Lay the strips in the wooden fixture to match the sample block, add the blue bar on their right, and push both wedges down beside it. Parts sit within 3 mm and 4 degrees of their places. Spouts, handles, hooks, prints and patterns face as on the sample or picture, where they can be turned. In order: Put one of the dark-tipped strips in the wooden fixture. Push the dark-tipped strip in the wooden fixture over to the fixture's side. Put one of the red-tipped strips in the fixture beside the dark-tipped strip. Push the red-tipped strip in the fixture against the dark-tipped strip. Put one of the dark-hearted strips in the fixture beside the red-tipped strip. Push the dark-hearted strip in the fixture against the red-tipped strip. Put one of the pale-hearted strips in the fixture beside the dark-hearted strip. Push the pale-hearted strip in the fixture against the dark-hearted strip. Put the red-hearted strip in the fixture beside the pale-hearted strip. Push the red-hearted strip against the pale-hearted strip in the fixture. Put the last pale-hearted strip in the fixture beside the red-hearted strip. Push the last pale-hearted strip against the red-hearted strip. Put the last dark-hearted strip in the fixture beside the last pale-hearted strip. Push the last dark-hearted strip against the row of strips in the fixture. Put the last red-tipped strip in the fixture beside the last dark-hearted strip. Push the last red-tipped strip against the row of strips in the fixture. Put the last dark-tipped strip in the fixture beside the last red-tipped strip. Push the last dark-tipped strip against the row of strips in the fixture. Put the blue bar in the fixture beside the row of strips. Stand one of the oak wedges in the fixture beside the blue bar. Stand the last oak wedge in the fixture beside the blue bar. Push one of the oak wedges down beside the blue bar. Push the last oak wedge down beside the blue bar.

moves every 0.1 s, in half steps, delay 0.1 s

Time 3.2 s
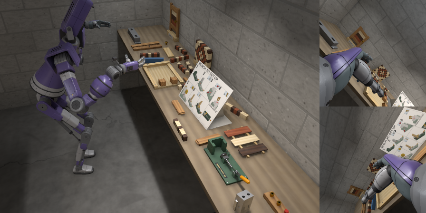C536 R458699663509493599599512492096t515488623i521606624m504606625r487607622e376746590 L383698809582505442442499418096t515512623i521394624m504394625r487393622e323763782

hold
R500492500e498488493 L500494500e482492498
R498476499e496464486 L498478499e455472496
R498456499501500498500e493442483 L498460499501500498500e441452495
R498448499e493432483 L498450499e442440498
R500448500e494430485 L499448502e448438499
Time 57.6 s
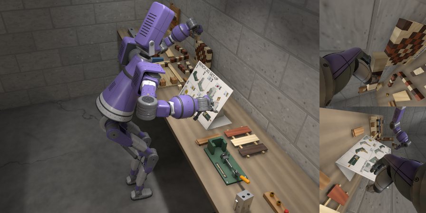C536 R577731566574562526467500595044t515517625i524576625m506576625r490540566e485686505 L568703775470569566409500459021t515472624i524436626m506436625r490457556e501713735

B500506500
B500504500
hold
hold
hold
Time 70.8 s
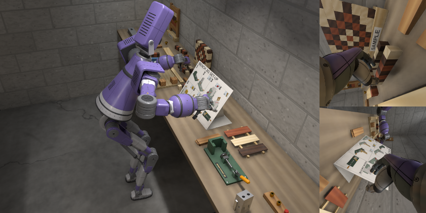C536 R576731568574562526467500595044t515517625i524576625m506576625r490540566e484686507 L548769768475568569409507459038t515480624i524426625m506427626r490460566e466753728

L500532500t500496500i500504500m500506500
L500524500t500496500i500504500m500506500
L500516500t500496500i500504500m500501499
Lt500496500i500504500
L500502500t500501500i500504500
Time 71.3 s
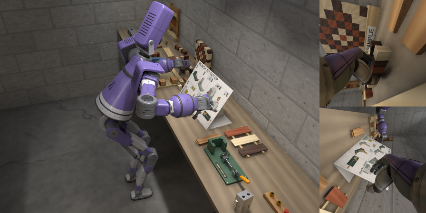C536 R576731568574562526467500595044t515517625i524576625m506576625r490540566e484686507 L548776768476568569409509460026t515474625i524433625m506434625r490460566e464755726

Lt500501500i500504500
Li500505500
Lt500495499i500501500m500501500
Lt501490498i500502499m500503499r500500498
L500498500t501484496i499504498m500505498r500500497
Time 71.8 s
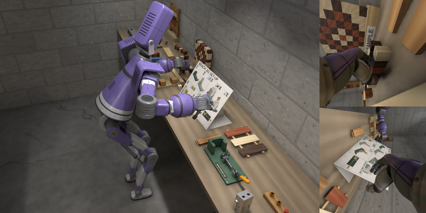C536 R576731568574562526467500595044t515517625i524576625m506576625r490540566e484685507 L548776768476568569409509460025t515474624i524436626m506433625r490460566e464755726

L500482500i499506498
L500460500500502500500i499508498m500506498r500500497
L498436499500504500500t501488497r500500497e503480524
L496424499500508500500
L492434499500518500500r500499497
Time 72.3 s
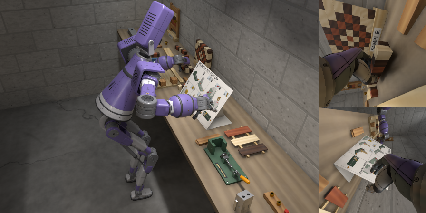C536 R576731568574562526467500595044t515517625i524576625m506576625r490540566e484686507 L548767768477568570408509461022t515472624i524436625m506434624r490459561e464753729

L488454498498528499500
L484480497497534501500
L484492497497536501500r500499498
L484498497497538501500
L484500499498538499500
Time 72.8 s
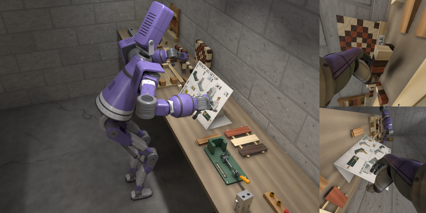C536 R576731568574562526467500594044t515517625i524576625m506576625r490540566e484686507 L546758768497569572401508488022t515472624i524436625m506434624r490458558e454746736

L482500498500538500500r500499498
L480500497499538502500
L477500494497536501500
L472500495497536501500
L468500494497536501500
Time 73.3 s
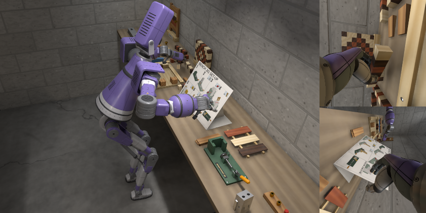C536 R576731568574562526467500594044t515517625i524576625m506576625r490540566e484686507 L541759766521570569403507522022t515472624i524436625m506434624r490457555e436733742

L465498492497538501500
L460500489497538501500
L455500489497536501500
L451500490497536501500
L446500491500536500500
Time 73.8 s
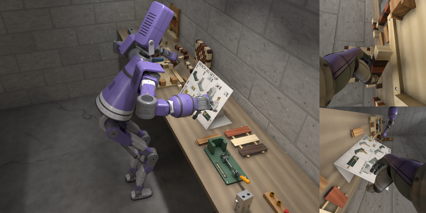C536 R576731568574562526467500594044t515517625i524576625m506576625r490540566e484686507 L532758763542571557416507553022t515472624i524436625m506434624r490457555e421717743

L442500489500536500500e453504470
L439500486497536501500e456534460
L438500484497538501500e463544458
L437500481497540501500e469542460
L435500480497540501500e477532467
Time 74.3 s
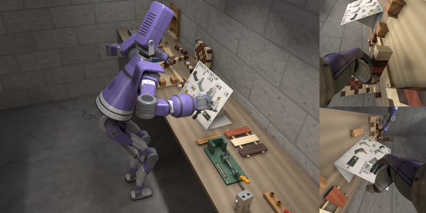C536 R576731568574562526467500595044t515517625i524576625m506576625r490540566e484686507 L517758759558571540437507578022t515472624i524436625m506434624r490457555e409718735

L435502480497540501500e481520475
L441508482497536501500
L446516484497532501500
L462526487499522502500
L479532493499512502500
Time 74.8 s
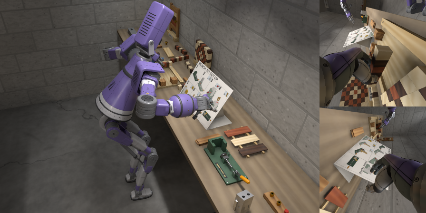C536 R576731568574562526467500594044t515517625i524576625m506576625r490540566e484686507 L502760754567572519464508593022t515472624i524436625m506434624r490457555e404724728

L491524497
L496510499499502502500
hold
hold
L503510497499500504500
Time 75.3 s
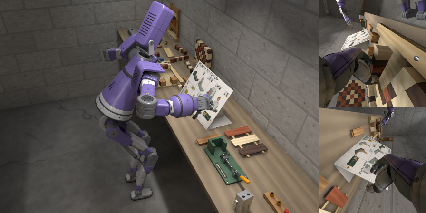C536 R576731568574562526467500595044t515517625i524576625m506576625r490540566e484686507 L500764753567572517468508594022t515472624i524436625m506434624r490457555e404725727

L506518496498500506500
L505520497
L504518499
L503518499501500498500
L502516501501500496500e501504498
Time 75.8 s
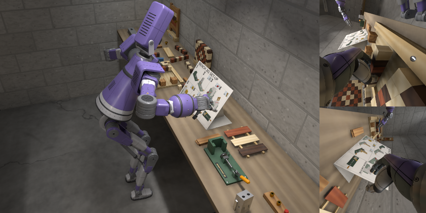C536 R576731568574562526467500595044t515517625i524576625m506576625r490540566e484686507 L502768753565574516468508594022t515472624i524436625m506434624r490457555e405726728

L500512500502500494500
L498510499502500494500
L496510499502500494500
L496508499501500496500
L498504499
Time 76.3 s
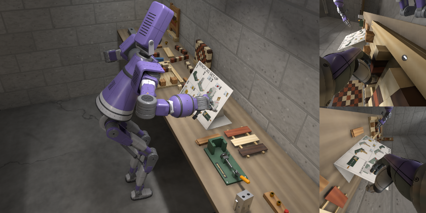C536 R576731568574562526467500595044t515517625i524576625m506576625r490540566e484686507 L501771753569571517468508594022t515472624i524436625m506435624r490457555e405728727

L500502500501500498500
hold
hold
Lt501491498i499505498m500503499
L500502500t500497500i500502500m500501500
L499504502t500501500i500499500m500499500
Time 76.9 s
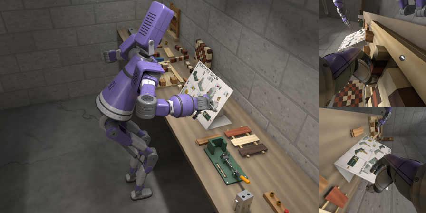C536 R576731568574562526467500595044t515517625i524576625m506576625r490540566e484686507 L501772753570570517468508594022t515472624i524436625m506435624r490457555e405729726

L499504502502500501500t500501500i500498500
L500500500508500503500t501502500i500498500m500498500
L501494498517500506500t501502500i500498500m500497500
L501490498525500506500t500505500i500493500m500494500r500501502
L501488498531502508500t500508500i500491500m500492501r500501505
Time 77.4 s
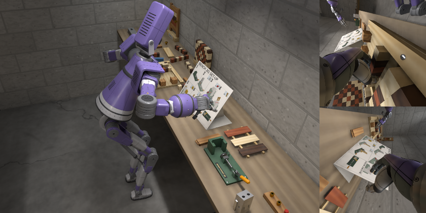C536 R576731568574562526467500595044t515517625i524576625m506576625r490540566e484686507 L501771753568570523468499595028t515475624i524433625m507431624r490457555e404728726

L501488498535502509500i500492500r500501506e485470501
L503486499535500509500r500501505e485470501
L502488501532500506500r500501505e489476501
L500490506526500504500r500501504
L493494521r500501504
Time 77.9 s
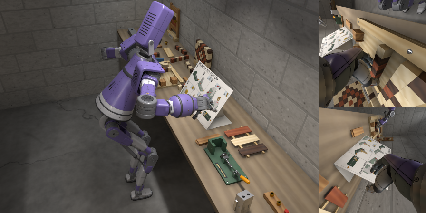C536 R576731568574562526467500595044t515517625i524576625m506576625r490540566e484686507 L501768753563565543470470590043t515482624i524424625m507424625r490459563e401721726

L488498536504500501500
L486502542
L487500538
L490500530
L493500521
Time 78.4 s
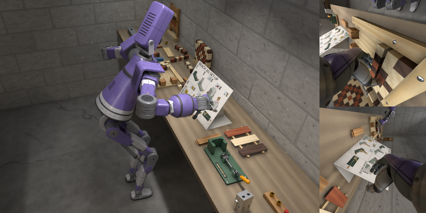C536 R576731568574562526467500595044t515517625i524576625m506576625r490540566e484686507 L498768762562564545470466589044t515483624i524423625m507424625r490460566e401721726

L496500511
hold
Li499502500
hold
L500498500t500503500i499500500m500497500
L501484498m500496500
L505468497500498500500
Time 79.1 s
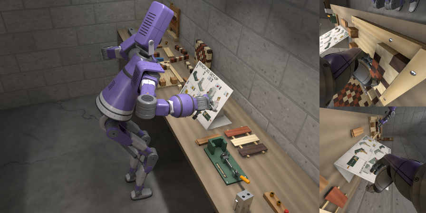C536 R576731568574562526467500595044t515517625i524576625m506576625r490540566e484686507 L498767764562564545470466589047t515484624i523422626m507423625r490460566e401721726

L518458497501490498500
L532456500499482496500i501499500e508482515
L544472508500474494500e513486519
L553490513500468494500e521486526
L556498516501464492500
